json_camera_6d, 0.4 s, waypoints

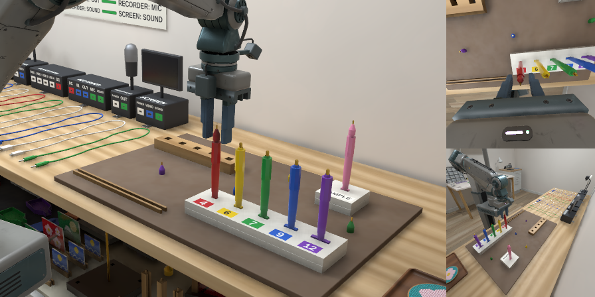R -11 -27 971, -4 94 34, 76 25 -60, 34. Camera 1281, 3 -94 -35
{"arm": {"position": [-0.011, -0.027, 0.971], "rotation": [0.644, -0.242, 0.725, 0.764, 0.247, -0.596], "gripper": 0.034}}

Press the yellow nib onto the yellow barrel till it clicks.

{"arm": {"position": [-0.001, -0.082, 0.961], "rotation": [0.644, -0.241, 0.726, 0.765, 0.247, -0.595], "gripper": 0.034}}
